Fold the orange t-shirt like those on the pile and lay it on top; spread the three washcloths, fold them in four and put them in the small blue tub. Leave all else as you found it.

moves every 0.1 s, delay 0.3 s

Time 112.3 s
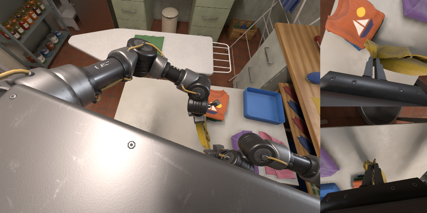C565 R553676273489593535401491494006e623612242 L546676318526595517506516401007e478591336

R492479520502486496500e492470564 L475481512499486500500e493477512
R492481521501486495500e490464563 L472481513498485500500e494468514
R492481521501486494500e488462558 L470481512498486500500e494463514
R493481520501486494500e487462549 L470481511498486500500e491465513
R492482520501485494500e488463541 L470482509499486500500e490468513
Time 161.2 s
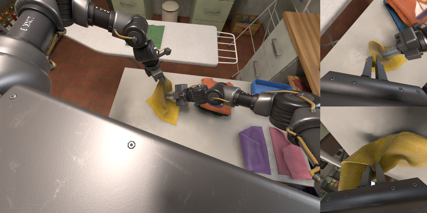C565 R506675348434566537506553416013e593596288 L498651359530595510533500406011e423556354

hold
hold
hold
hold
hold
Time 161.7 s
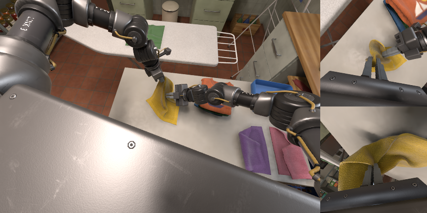C565 R506675348434566537506553416004e593596288 L498651359530595510533500406011e423556354

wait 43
R505497500500495495500 L498499500500501501500
R509494501500490489500 L496498499499502501500
R511492503501488486500e492467520 L495498499499503501500
R511494502501488485500 L494499499500503501500
R512493502501487485500 L494499499500503501500
R511493501501487485500 L495498499500503501500
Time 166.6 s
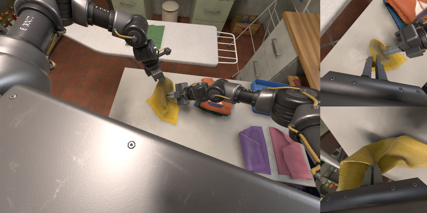C565 R508673349437570533515553416004e592592291 L497651359529595510532500405011e422556354

R511493501501488485500 L495498499500502501500
R511493501501488485500 L495498499500502501500
R510492501501488485500 L495498500500503501500
R509493501501488485500 L495498500499503501500
R509494501500488485500 L495499499499502501500
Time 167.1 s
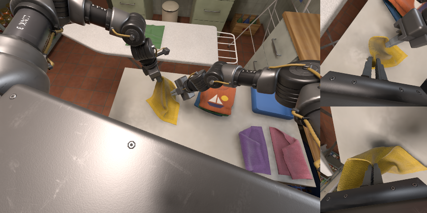C565 R514670349453586521549545425004e585574301 L494650358528596508527500404011e420555354

R509493501500488485500 L495499499500502501500
R509493501501488485500 L495499499500503501500
R508493500501488486500e478488506 L495498499500503501500
R507494500501488486500e481494503 L495498499500503501500
R506493500501488486500e480497503 L496499499500503502500
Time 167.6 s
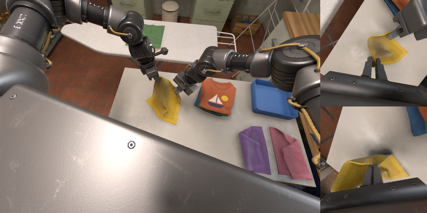C565 R519667350472595514572531438004e576565305 L492650358526596506523500403011e419554354

R506493499501488485500e478496502 L496499499
R506493499501487486500e479496502 L496498499500502501500
R505494499502485490500e490497501 L495498499500503501500
R505494499502483494500e502499500 L495499499501504501500
R505494499502482497500e509500500 L497499499502503501500
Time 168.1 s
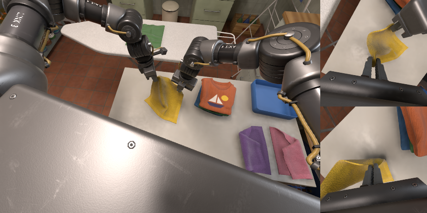C565 R523663350496599512590509458004e563560307 L489649357524597504518500402011e418552354

R505494498502481497500e511500499 L497498499502503501500
R505494498502481497500 L497498499502503501500
R504494499502482497500 L496498499502503500500
R505494499502482498500 L495499498502503500500
R504493499503481498500 L495499499501503501500
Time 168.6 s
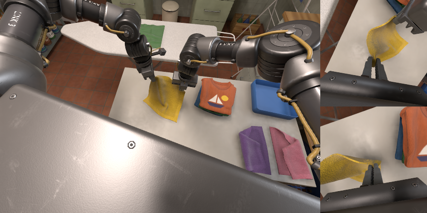C565 R525660350501599515599501485004e565559307 L487648357523597505512502401011e417551353

R505493498502481497500 L496499499501503501500
R504494499502482497500e507493499 L497499499502503501500
R504494499502482498500e511498499 L496499499502503501500
R503494498502482498500e513498498 L496499499502503501500
R504494499502482497500e507492499 L496498499502503500500
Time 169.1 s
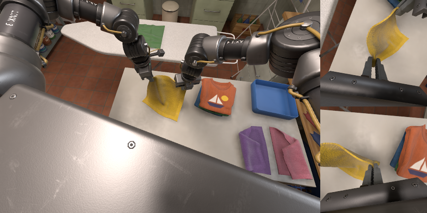C565 R527657349500598519598496518004e569555307 L485648357522597506507505400011e416551353

R503494499502481497500 L496498499502503500500
R503493499502481497500 L496498499502503501500
R502494498502482498500 L496499499501503501500
R502494498503482498500 L497499499501503501500
R503494498502482498500 L497499499502503501500
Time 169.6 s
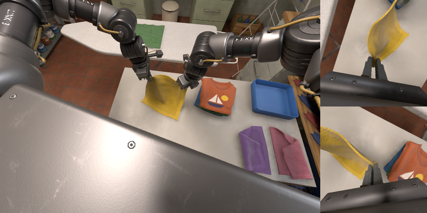C565 R529653349498597523587490549004e573551306 L483647356522597509501509400011e414550353

R502494499502481497500 L497499499502503501500
R501494499502481497500 L497499499502503501500
R501494498502482497500 L496499498502503500500
R501494498502483498500e508495498 L497499498502503500500
R500496499502489499500 L498499499
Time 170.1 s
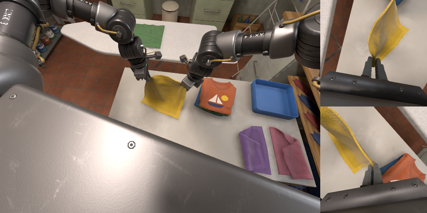C565 R530650348495597525565484574004e576546305 L481646356521597510496511401011e413549352

hold
R500500500500499500500
hold
hold
hold
